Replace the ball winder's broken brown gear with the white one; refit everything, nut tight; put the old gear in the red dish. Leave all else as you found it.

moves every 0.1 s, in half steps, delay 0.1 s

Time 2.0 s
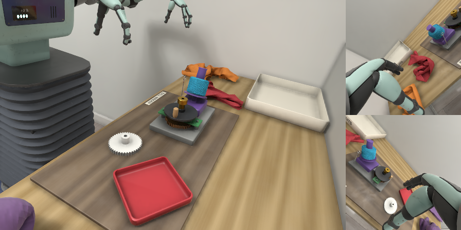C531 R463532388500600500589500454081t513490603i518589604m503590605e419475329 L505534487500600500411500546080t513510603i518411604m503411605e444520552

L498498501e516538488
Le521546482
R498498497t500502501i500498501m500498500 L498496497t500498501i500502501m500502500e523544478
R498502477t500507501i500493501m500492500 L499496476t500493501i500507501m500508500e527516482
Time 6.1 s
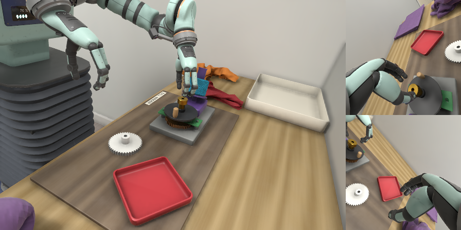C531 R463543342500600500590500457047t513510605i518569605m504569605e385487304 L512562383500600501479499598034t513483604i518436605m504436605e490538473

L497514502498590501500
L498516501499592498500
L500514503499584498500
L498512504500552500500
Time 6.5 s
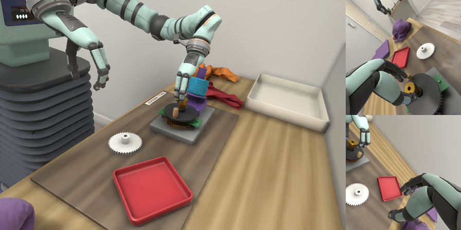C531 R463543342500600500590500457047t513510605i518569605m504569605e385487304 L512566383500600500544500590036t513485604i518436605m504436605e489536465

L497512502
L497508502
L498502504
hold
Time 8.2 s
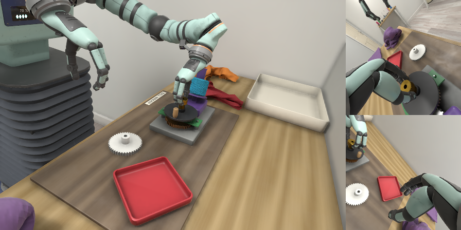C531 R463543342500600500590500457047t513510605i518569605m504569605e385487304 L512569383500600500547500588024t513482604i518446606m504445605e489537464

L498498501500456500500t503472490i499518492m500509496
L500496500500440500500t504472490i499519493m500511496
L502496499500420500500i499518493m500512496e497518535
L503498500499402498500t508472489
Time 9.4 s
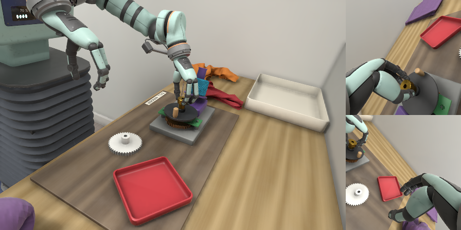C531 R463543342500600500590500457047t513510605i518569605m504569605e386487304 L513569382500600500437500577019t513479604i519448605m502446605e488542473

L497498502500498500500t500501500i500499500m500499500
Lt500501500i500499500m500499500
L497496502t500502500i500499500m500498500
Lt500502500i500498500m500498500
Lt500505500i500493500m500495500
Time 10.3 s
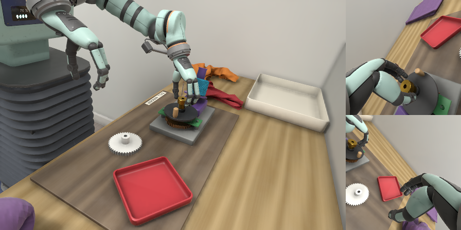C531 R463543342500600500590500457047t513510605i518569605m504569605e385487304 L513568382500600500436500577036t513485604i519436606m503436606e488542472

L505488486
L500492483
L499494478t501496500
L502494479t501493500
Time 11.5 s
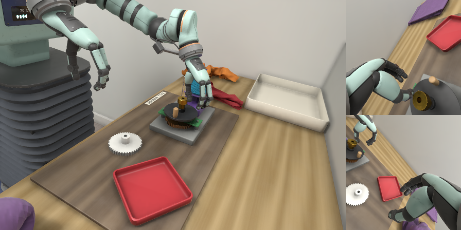C531 R463543342500600500590501457047t513510605i518569605m503569605e385487304 L520567378500600500437500577027t511476603i518437606m503436606e489539467

L483496518t499507501
L478498511t501509501
L475498504t503510502
L476498495t506510502
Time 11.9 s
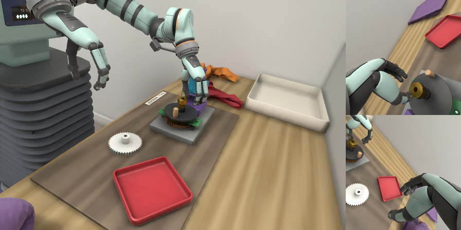C531 R463543342500600500590500457047t513510605i518569605m504569605e385487304 L517567382500600500437500577031t506480603i518437606m503436606e489540471

L479498486t508508501
L484500482t510504501
L492502479t509500501
L500500477t507497500
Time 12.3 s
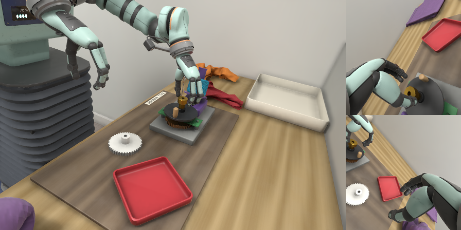C531 R463543342500600500590500457047t513510605i518569605m504569605e386487304 L514566379500600500437500577043t511492605i518437606m503436606e488540469

L508498481t505494500
L516496488t502492500
L522496496t499491500
L525496506t496491499
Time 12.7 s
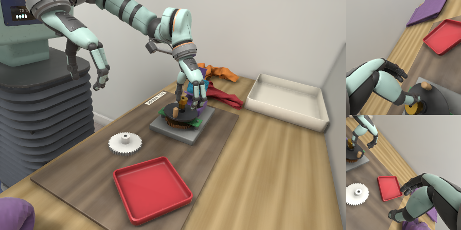C531 R463543342500600500590500457047t513510605i518569605m504569605e385487304 L517566375500600500437500577039t521489605i518437606m503436606e488539464

L520498517
L515498526t491497499
L505498529t491502500
L493498528t491505501
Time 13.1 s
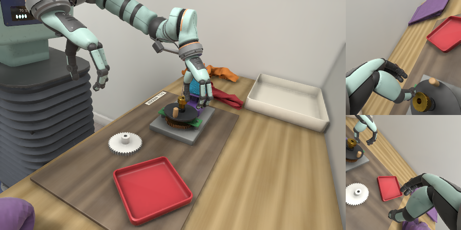C531 R463543342500600500590501457047t513510605i518569605m504569605e385487304 L520566378500600500436500577026t517475602i518437606m503436606e489539468

L482498523t492509502
L476498515t495513502
L475500504t500513502
L478500497t503512502
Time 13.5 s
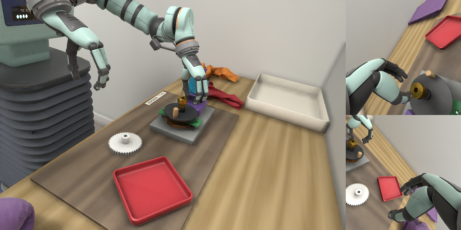C531 R463543342500600500590500457047t513510605i518569605m504569605e385487304 L517566382500600500437500577031t506480603i518437606m503436606e489539471

L483500498t505510502
Lt507507501
Lt508504501
Lt507501500
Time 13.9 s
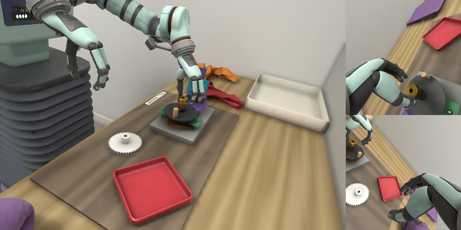C531 R463543342500600500590500457047t513510605i518569605m504569605e385487304 L515566381500600500437500577042t509491605i518437606m503436606e489540470

Lt505498500
Lt503496500
Lt502495500
Lt501494499
Lt501493499
Lt500493499
L495498494t500492499
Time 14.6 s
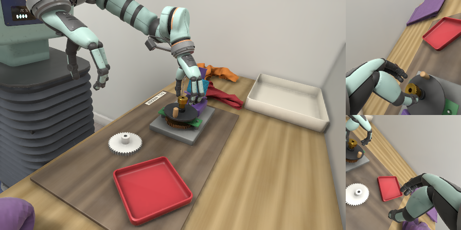C531 R463543342500600500590500457047t513510605i518569605m504569605e385487304 L515566381500600500437500577041t514490605i518437606m503436606e489540471

L492498486t500491499
L496496481
L500496477t500489499
R500498500 L507498480
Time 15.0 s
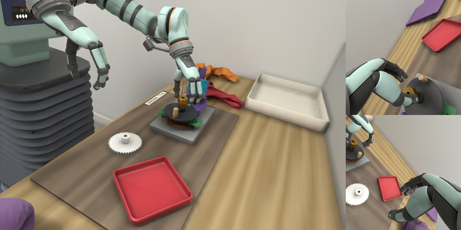C531 R463543342500600500590500457047t513510605i518569605m504569605e385487304 L514566379500600500437500577040t515490604i518437606m503436606e488540468

L518498487t497489499
L524498495
L526498505t495496500
L520496517t496500500
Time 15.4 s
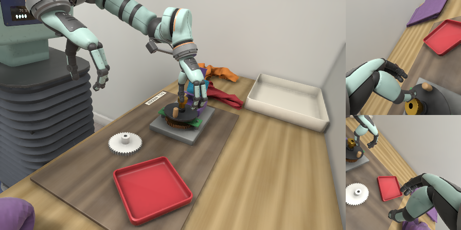C531 R463543342500600500590501457047t513510605i518569605m504569605e386487304 L518566375500600500437500577029t514478604i518437606m503436606e488538464

L512494523t499505501
L501496524t500507501
L492496526t500510501
L483496520t501512501
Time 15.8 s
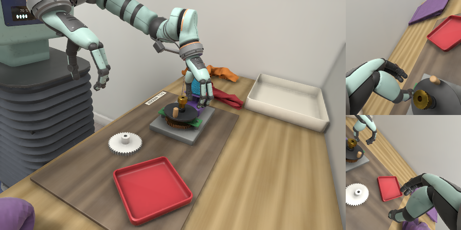C531 R463543342500600500590500457047t513510605i518569605m504569605e385487304 L520566379500600500437500577027t512476603i518437606m503436606e489539468

L477496512t503513502
L474498505t504513502
L473500498t507510501
L481500494t508506500
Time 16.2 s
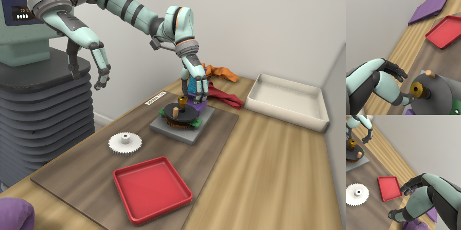C531 R463543342500600500590500457047t513510605i518569605m504569605e385487304 L517566382500600500437500577037t508487605i518437606m503436606e489540471

Lt506501500
Lt502497500
Lt498494500
Lt498493500
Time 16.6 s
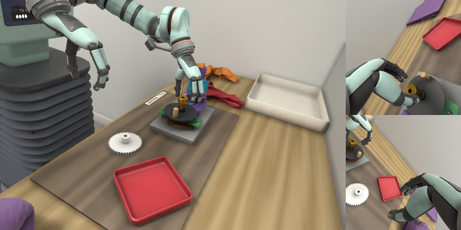C531 R463543342500600500590500457047t513510605i518569605m504569605e385487304 L515566381500600500437500577043t515492605i518437606m503436606e489540470

L497496500t497492500
L494498492t497492499
L494498485t498491499
L497496480t499490499
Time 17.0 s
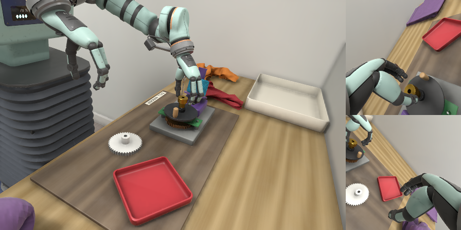C531 R463543342500600500590500457047t513510605i518569605m504569605e385487304 L514566380500600500437500577041t512490605i518437606m503436606e489540470

L503496478t500488499
L513498480t499487499
L522498489t498486498
L526498501t496490498
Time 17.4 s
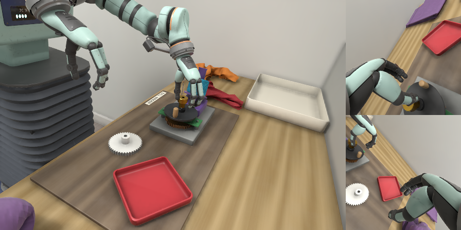C531 R463543342500600500590500457047t513510605i518569605m504569605e386487304 L515566375500600500437500577037t516486605i518437606m503436606e488539465

L526498511t494494499
L517496520t497501500
L508494524t500506501
L498494524t501508501
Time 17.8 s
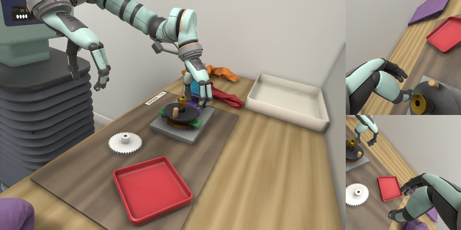C531 R463543342500600500590500457047t513510605i518569605m504569605e385487304 L520566377500600500437500577027t511477603i518437606m503436606e489538467

L488498524t501509502
L480498517t502511502
L474496509t504512502
L473498500t506511501
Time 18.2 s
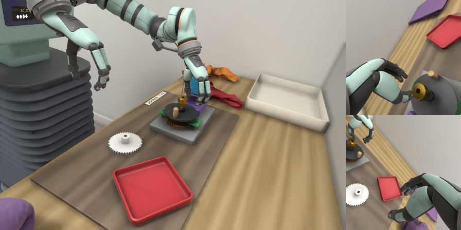C531 R463543342500600500590501457047t513510605i518569605m504569605e385487304 L519566381500600500437500577030t508480604i518437606m503436606e489539470

L474502495t508508501
L476508501t508503500
L480510510500510500500t506499500
L488504511500546500500t500495500
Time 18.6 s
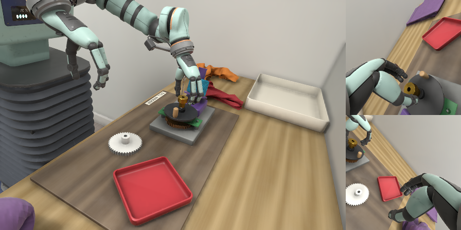C531 R463543342500600500590500457047t513510605i518569605m504569605e385487304 L513567382500600500438500578042t515491605i518437606m503436606e488541473

L493500508501582502500t497495500
L496496505500598500500
L498496504498602501500
L500496503498600501500t499498500e500488450
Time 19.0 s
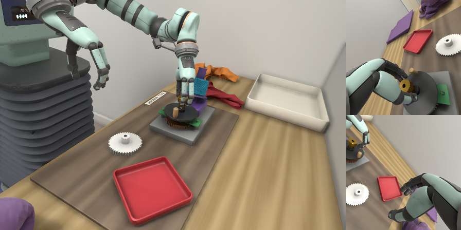C531 R463543342500600500590500457047t513510605i518569605m504569605e385487304 L512568383500600501485499599037t514487605i518437606m503436606e489540474

L498496501500600500500
L497496502500600500500
L498494504500590500500
L497494502499554498500
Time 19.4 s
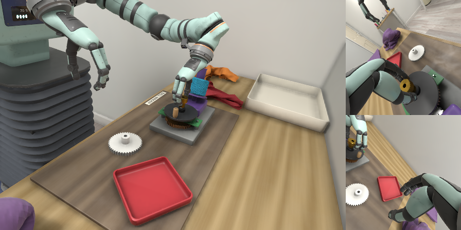C531 R463543342500600500590500457047t513510605i518569605m504569605e385487304 L512568383500600500558500581036t513485605i518437606m503436606e489534461

hold
L498496504500502500500
hold
hold
